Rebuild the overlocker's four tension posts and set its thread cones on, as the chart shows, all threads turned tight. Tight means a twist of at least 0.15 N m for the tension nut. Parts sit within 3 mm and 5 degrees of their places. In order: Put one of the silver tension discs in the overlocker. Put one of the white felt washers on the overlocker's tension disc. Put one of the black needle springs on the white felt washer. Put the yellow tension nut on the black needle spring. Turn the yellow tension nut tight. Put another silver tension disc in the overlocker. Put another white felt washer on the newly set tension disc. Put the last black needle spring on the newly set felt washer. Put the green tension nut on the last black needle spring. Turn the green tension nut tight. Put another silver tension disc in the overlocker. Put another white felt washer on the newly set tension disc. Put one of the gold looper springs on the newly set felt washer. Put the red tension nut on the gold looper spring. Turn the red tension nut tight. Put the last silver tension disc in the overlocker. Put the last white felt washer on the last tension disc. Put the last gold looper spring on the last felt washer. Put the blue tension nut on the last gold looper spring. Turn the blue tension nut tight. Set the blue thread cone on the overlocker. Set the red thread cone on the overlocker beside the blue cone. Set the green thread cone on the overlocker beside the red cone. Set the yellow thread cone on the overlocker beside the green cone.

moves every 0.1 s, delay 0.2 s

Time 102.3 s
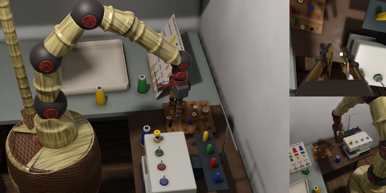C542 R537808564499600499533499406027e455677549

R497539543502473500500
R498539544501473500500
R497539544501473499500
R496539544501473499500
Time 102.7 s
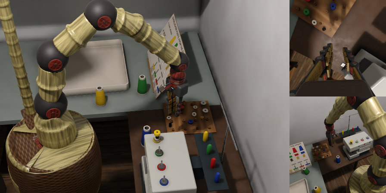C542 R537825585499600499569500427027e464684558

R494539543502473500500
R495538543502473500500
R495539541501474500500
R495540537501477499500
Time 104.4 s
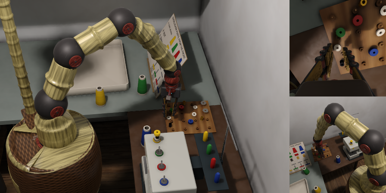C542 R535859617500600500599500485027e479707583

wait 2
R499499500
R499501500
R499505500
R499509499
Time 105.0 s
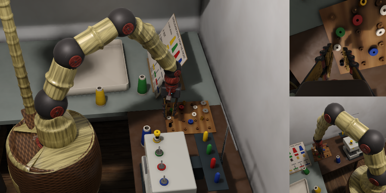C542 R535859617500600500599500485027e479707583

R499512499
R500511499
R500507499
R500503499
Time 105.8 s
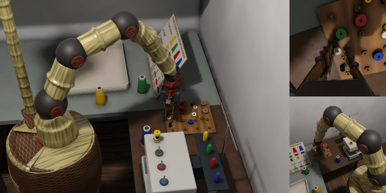C542 R535866617500600500599500485027e482712584

hold
hold
hold
hold
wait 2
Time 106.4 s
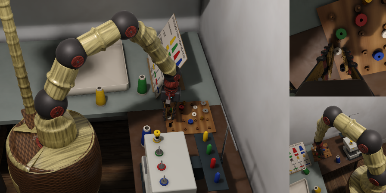C542 R535866617500600500599500485022e482712584

hold
R500485499
R500471498
R500456494
R497451487
R495452474500499500500
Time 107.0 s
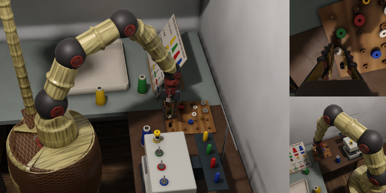C542 R535861617500600500599500485021e480708583

R494458463500498501500
R493463456500497501500
R493464455
R492464455500498500500
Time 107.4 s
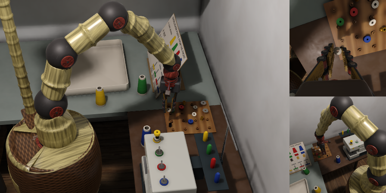C542 R533843608500600500599500486021e471695574

R492464455499498500500
R493464455499497500500
R493464455499497501500
R493464455
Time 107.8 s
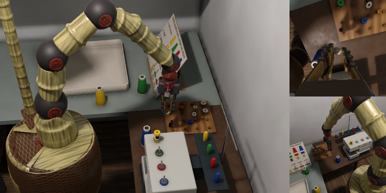C542 R530829590501600501599499489021e462684561

R492463454499498501500
R492463454499497500500
R492464455
R493465455499498500500
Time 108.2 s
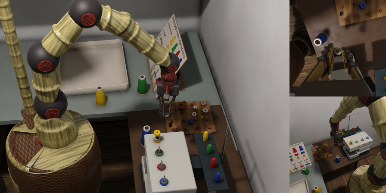C542 R527815572500600501600500492021e451676551

R493466454499498501500
R492471451499497501500
R491479448499497501500
R491488445499497500500
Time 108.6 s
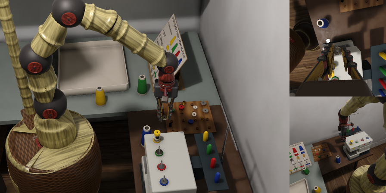C542 R524801554501600501600499495021e439671544

R491496444
R491501445499498500500
R491506450499498500500
R493513466
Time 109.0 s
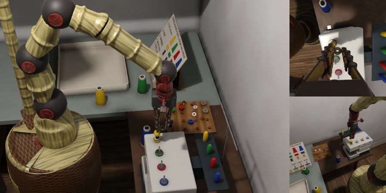C542 R521795532500600501600500499021e434669539

R496518483499499500500
R498514496
Re509499498
R498499501499500500500
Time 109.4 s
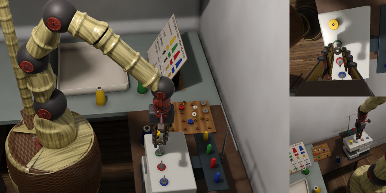C542 R519800517500600501600500501021e436670535

hold
hold
hold
hold
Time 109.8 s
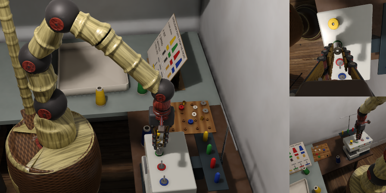C542 R519802517500600500600500501021e437670535

R499498501
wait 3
R498500501
R498502501
R498504501
R498505501
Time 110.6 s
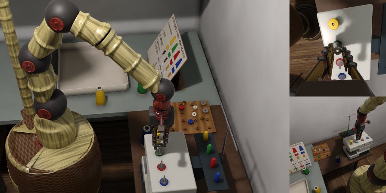C542 R518802518500600500600500501021e437670535

R498507500
R499509500
R499509500
R499509500
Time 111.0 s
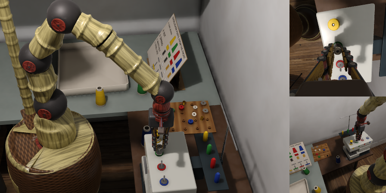C542 R518805518500600500600500501021e438670535

R498509500
R498509500
R498506501
R498503501
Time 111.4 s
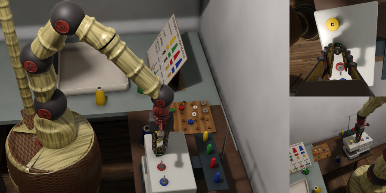C542 R518810518500600500600500501021e441672534

hold
R499499500
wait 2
R499498500500500500507
hold
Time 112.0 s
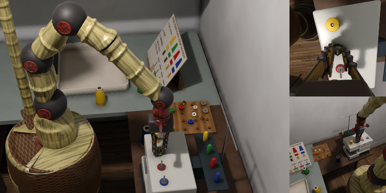C542 R518811518500600500600500501021e442672534

hold
hold
hold
hold
hold
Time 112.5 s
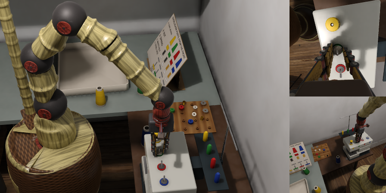C542 R518811518500600500600500501029e442672534

hold
R499485501
R498470502500500500492
R497458509500501500500
R494459520500503500500
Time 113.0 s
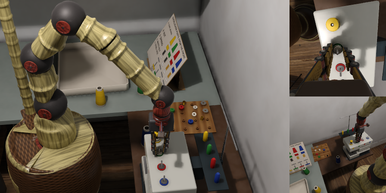C542 R519808518500600500600500501028e441672534

R492472537500506500500
R489489552500507500500
R488500559500508501500
R489503559501509501500
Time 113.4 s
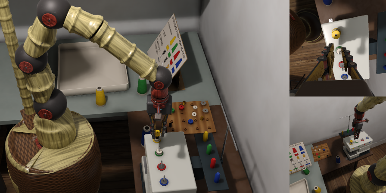C542 R516795528501600500600499496021e431668538

R494513555501510501500
R501524550501509500500
R509534545501509500500
R514539541501509500500
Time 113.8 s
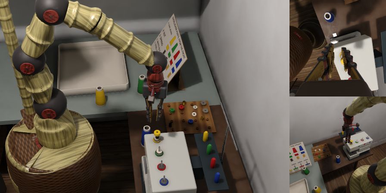C542 R513798551500600499599500483021e428668542

R516542539501509500500
R517542538502509499500
R516542537502509499500
R516542537501509499500
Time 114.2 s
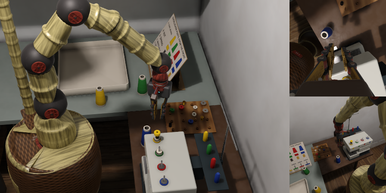C542 R519814569499600499596500471021e443673549

R517543537501509500500
R518543538501509499500
R518543537501509499500
R517542537501509499500
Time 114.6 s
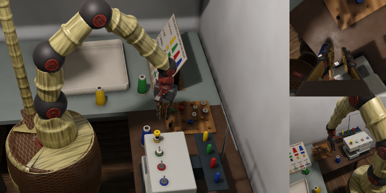C542 R527831584499600499591501459020e460682558

R517543535501508499500
R515543532501508499500
R509538521
R504529510501503499500
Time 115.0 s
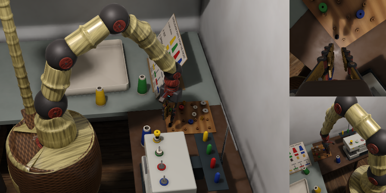C542 R534849599499600499586500449020e474695570

R500516501
hold
R499500498
R500499499
